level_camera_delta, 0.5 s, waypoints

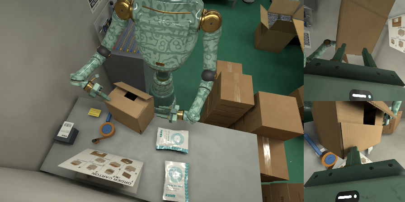R -295 854 492, 70 67 -25, 65 -74 -15, 0. L 34 918 431, -95 16 26, -26 -1 -96, 50. Base. Camera 1148, -2 87 49, 100 2 0

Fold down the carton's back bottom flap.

R507489491501500501505 L494499496499499498460 B500500500
